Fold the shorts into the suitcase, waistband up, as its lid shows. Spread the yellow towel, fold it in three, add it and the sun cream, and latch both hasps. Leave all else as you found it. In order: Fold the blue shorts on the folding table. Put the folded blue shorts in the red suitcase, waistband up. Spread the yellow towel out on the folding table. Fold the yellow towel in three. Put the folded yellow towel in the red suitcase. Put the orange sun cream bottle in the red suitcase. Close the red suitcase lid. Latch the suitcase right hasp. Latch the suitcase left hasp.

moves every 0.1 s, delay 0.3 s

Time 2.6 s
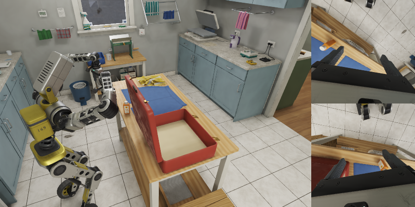C534 R417684520500600500429500570110e433642451 L380678594500600500429500570110e308635600

hold
B497500505
B489500516
B478499531
R498499500 B468499546
L498499499 B461498558
L498500500 B456497565
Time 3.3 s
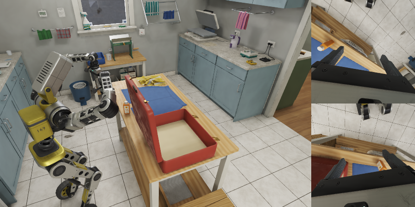C534 R412684521500600500426500567110e432642453 L372679594500600500426500567110e300635596

B454497568
B454497567
L500499500 B458498563
B464498555
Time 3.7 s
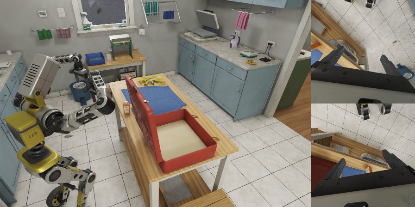C534 R393684524500600500414500551110e425642461 L339679587500600500414500551110e268635576

B471499543
B481499529
L502501501 B492500513
R502501501 B499500507
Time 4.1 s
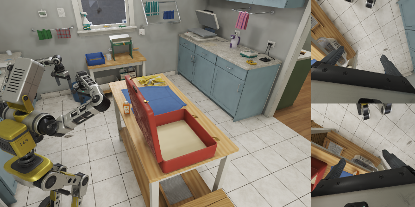C534 R376684523500600500407500536110e418642467 L311678576500600500407500536110e244635553

L502501501 B501500513
B500500525
B500500537
R499500500 L498500500 B500500548
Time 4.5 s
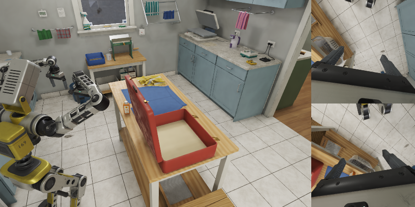C534 R373684525500600500405500532110e418642470 L307679575500600500405500532110e240635549

R499500501 B500500557
B499500565
B499500570
B500500574
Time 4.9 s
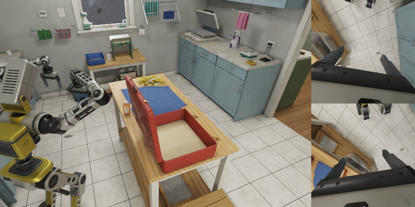C534 R362684535500600500402500518110e415642487 L290678575500600500402500518110e228635540

B500500576
B500500576
B500500573
B500500570
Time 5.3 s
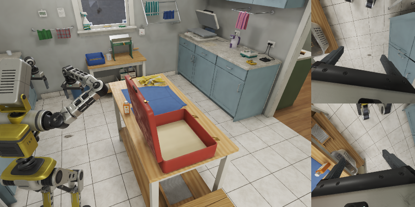C534 R346684546500600500400500499110e408642506 L267678571500600500400500499110e215635527

L500500500 B500500565
B500500558
L500500500 B500500549
B500500539
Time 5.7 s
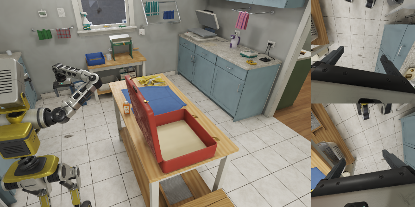C534 R323684555500600500403500474110e390642534 L240678560500600500403500474110e199635502

B500500528
L501500501 B500500516
R501500500 L502500501 B501500506
B504500500
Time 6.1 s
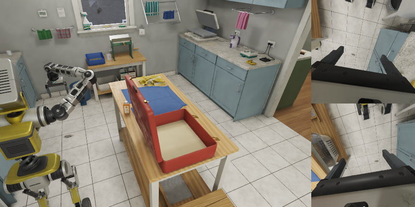C534 R310684558500600500407500462110e380642545 L227678552500600500407500462110e194635489

R501500500 B508500499
B514500500
B520500500
B525500500
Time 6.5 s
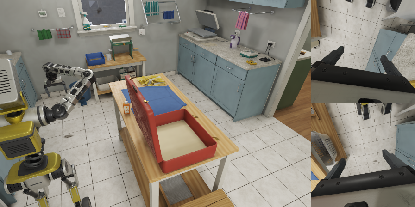C534 R309684559500600500408500461110e379642548 L226678553500600500408500461110e193635490

B530500500
B535500500
B540500500
B544500500
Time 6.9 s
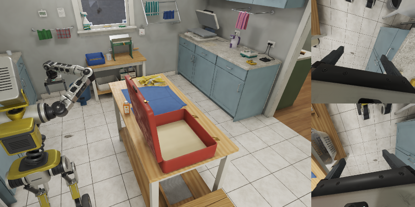C534 R305684569500600500408500461110e375642557 L222678563500600500408500461110e189635500

B548500500
B552500499
B556500499
B559500500
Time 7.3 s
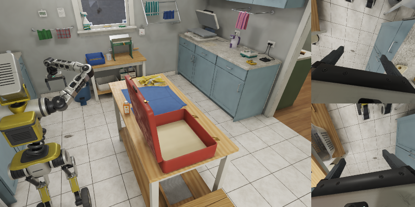C534 R297684587500600500408500461110e367642575 L215678581500600500408500461110e182635518

B562500500
B564500500
B567500500
B569500500
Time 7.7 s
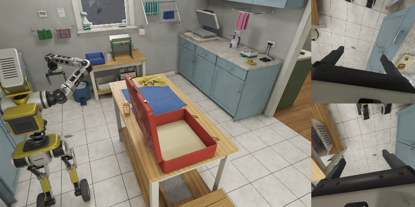C534 R289684608500600500408500462110e360642593 L206678602500600500408500462110e175635536

B570500499
B571500499
B572500500
B573500500
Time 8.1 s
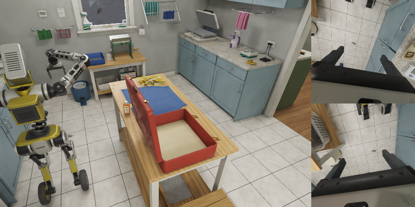C534 R277684635500600500408500462110e349642620 L194678630500600500408500462110e163635563

B573500500
B572500499
B571500499
B570500500
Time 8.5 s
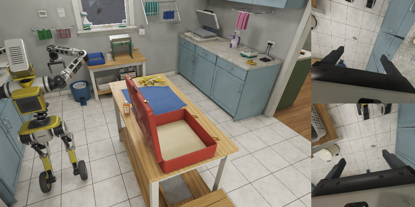C534 R263684669500600500408500462110e334642657 L181678664500600500408500462110e148635600

B568500500
B566500500
B564500500
B561500500
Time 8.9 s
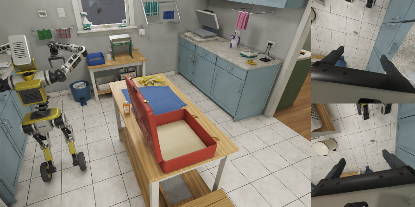C534 R252684698500600500408500462110e322642686 L169679693500600500408500462110e136635629

B558500499
B554500499
B550500500
B547500500
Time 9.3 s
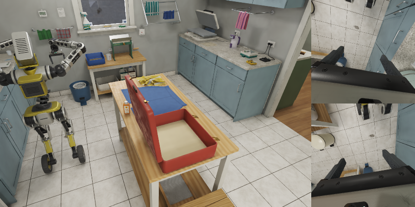C534 R241684723500600500408500462110e311642711 L159679718500600500408500462110e126635655

B543500500
B538500500
B532500500
B527500500
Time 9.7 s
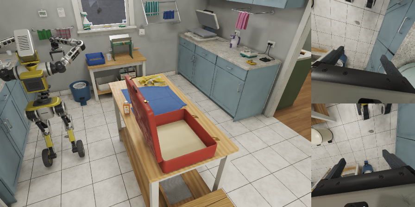C534 R234684741500600500407500462110e305642726 L151678736500600500407500462110e119635670

B523500500
B518500500
B512500500
B507500500
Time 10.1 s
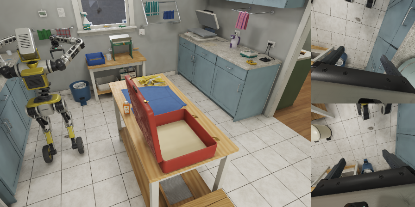C534 R229684754500600500407500462110e299642742 L146679749500600500407500462110e113635686

B503500499
B504500495
B508500488
B514499481
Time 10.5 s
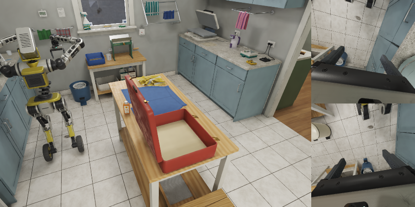C534 R227684758500600500407500462110e297642746 L144678753500600500407500462110e111635689

B519499475
B524499469
B528499462
B532499456
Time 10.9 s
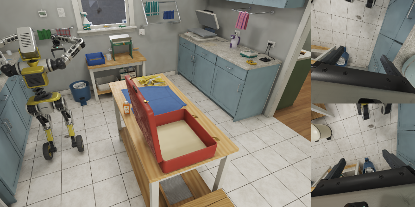C534 R231684762500600500406500467110e300642746 L148678762500600500406500467110e111635700

L501500501 B537499451
R501501500 B541498445
B544498440
B547497436
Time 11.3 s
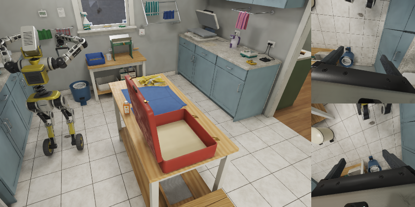C534 R240684772500600500402500480110e307642748 L158678783500600500402500480110e113635727

L501500500 B550497432
B553496428
B555496425
R501500500 B557496422
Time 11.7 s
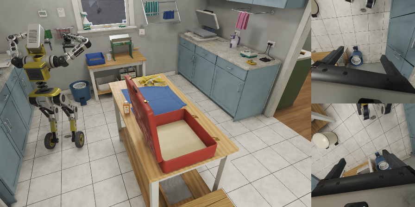C534 R256684785500600500400500499110e317642748 L177678811500600500400500500110e123635765

B559496420
B560495419
B561495418
L501500500 B561495417
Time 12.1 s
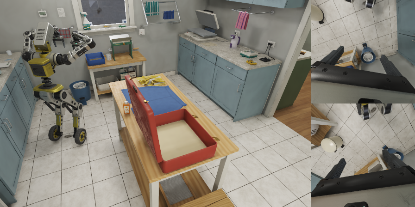C534 R275684795500600500402500520110e325642746 L204678837500600500402500520110e138635798

B561496417
B560496418
B559495419
B558495421
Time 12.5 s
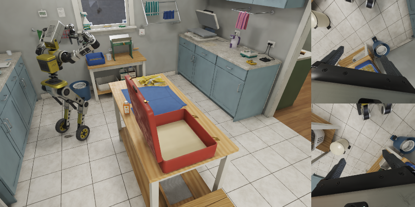C534 R305684801500600500412500547110e340642739 L248679862500600500412500547110e179635847

B557496424
B555497426
B552497429
B549497433
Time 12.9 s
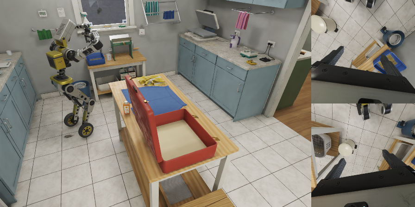C534 R330684800500600500426500567110e349642731 L291679873500600500426500567110e219635875

B546497438
B542497442
L499500500 B539498447
B535499453
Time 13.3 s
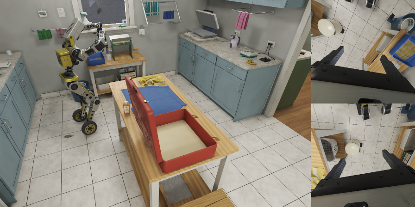C534 R351684794500600500442500581110e356642723 L327679873500600500442500581110e258635891

B530499459
B526499465
R499499500 L499499500 B522499471
B517500477
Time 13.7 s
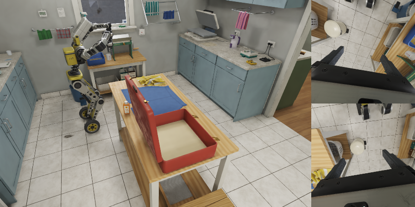C534 R364684788500600500453500588110e358642718 L351679870500600500453500588110e281635896

R500500501 B512500483
B507500490
L499500500 B504500497
B511500500
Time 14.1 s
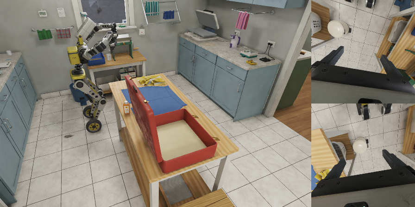C534 R372684783500600500461500592110e360642713 L366679866500600500461500592110e302635898

B526500501
B541500500
B550500500
B550500500
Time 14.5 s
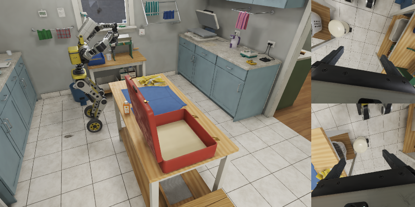C534 R376684784501600500462500592110e365642715 L371678867501600500462500592110e308635901

B542500500
B529500499
B513500499
hold
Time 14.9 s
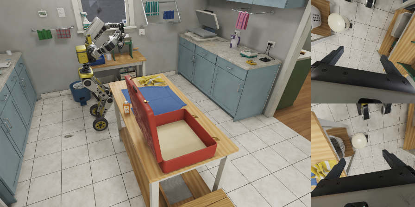C534 R397684793500600500462500592110e384642723 L391679876500600500462500592110e327635909

B498500500
B501500500
B503500500
B504500500
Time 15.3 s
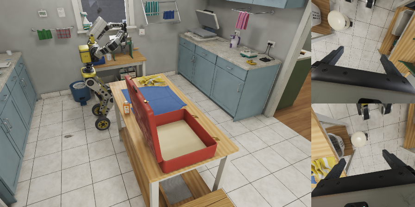C534 R399684794500600500462500592110e387642724 L394678877500600500462500592110e331635910

B505500500
B506500500
B507500500
B508500500
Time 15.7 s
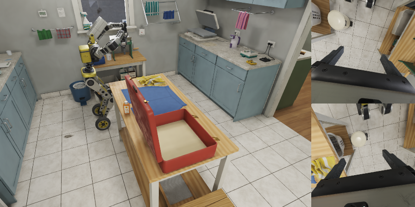C534 R400684794500600500462500592110e389642724 L395678877500600500462500592110e332635910

B508500500
B508500500
B509500500
B510500500
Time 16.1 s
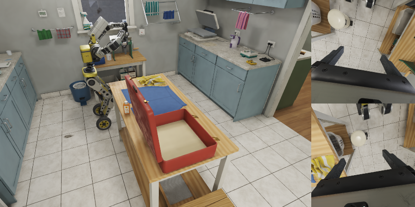C534 R404684796500600500462500592110e392642726 L398679879500600500462500592110e335635912

B510500500
B510500500
B510500500
B510500500
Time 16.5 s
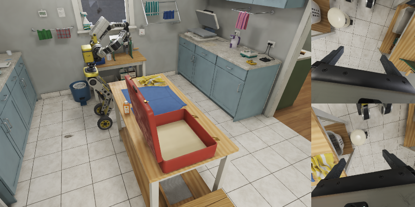C534 R408684797500600500462500592110e396642727 L402679880500600500462500592110e339635913

B510500500
B511500500
B511500500
B510500500
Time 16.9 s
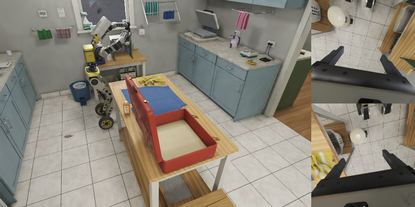C534 R412684799500600500462500592110e400642729 L406679882500600500462500592110e343635915

B510500500
B510500500
B509500500
B509500500
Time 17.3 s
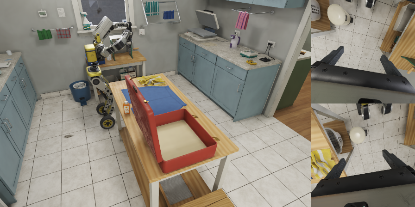C534 R416684801500600500462500592110e404642731 L411678884500600500462500592110e348635917

B508500500
B508500500
B507500500
B506500500
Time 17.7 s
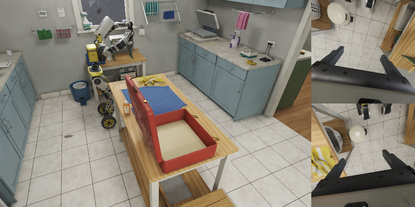C534 R420684802500600500462500592110e408642732 L414679885500600500462500592110e351635918

B505500500
B505500500
B504500500
B503500500
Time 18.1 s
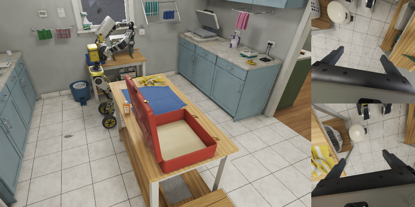C534 R422684803500600500462500592110e410642733 L417679886500600500462500592110e354635919

B502500500
hold
hold
hold
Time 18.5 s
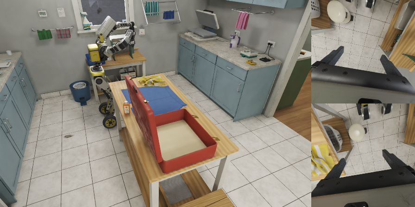C534 R424684804500600500462500592110e412642734 L418679887500600500462500592110e355635920

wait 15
B500500502
B500500508
B500500519
B500500531
R500500501 L499500501 B500500542
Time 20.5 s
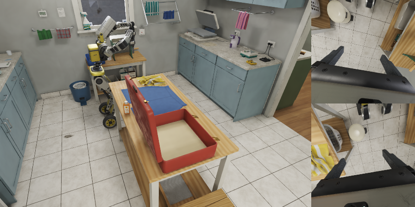C534 R424684804500600500462500592110e412642734 L418679887500600500462500592110e355635920

B500500551
R500500501 B500500559
L500500501 B500500565
B500500571
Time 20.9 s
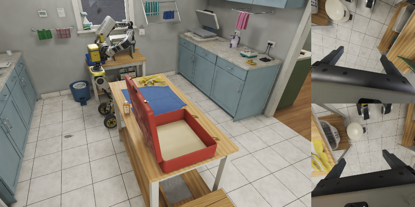C534 R425684815500600500452500588110e422642746 L410679897500600500452500588110e341635923

B500500574
L499500500 B500500576
B500500576
B500500575
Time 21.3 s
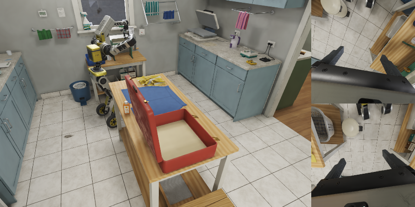C534 R423684836500600500435500576110e435642769 L392679913500600500435500576110e318635925

B500500572
B500500567
B500500560
L501500500 B500500551
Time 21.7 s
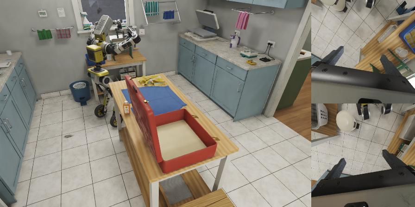C534 R416684859500600500419500559110e443642796 L367679926500600500419500559110e293635920

B500500542
B500500532
B500500522
L501500499 B500500510
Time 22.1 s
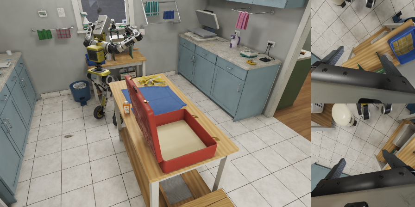C534 R407684874500600500410500544110e445642816 L347679932500600500410500544110e277635914

R501500499 B501500502
B504500499
B506500500
B508500500
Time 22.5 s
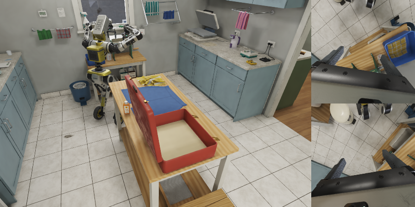C534 R403684879500600500408500538110e445642821 L341679934500600500408500538110e273635912

B507500500
B505500500
hold
hold
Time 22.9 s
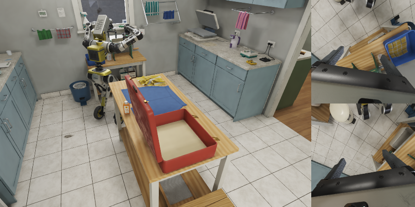C534 R405684881500600500408500539110e446642823 L342679936500600500408500539110e274635914

hold
hold
hold
hold
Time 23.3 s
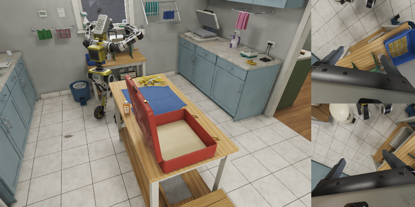C534 R405684882500600500408500539110e446642824 L343679937500600500408500539110e275635915

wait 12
B500500504
B500500514
B500500527
R499500501 B500500540
L499500500 B500500551
B500500560
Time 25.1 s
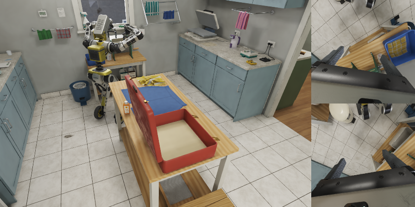C534 R404684883500600500407500537110e446642826 L341679937500600500407500537110e273635915

L499500500 B500500567
L499500500 B500500571
R499500500 L499500500 B500500573
B500500573
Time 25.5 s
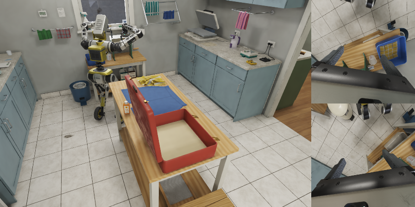C534 R392684896500600500402500520110e442642851 L320679938500600500402500520110e255635902

B500500570
B500500564
B500500556
R501500500 B500500546
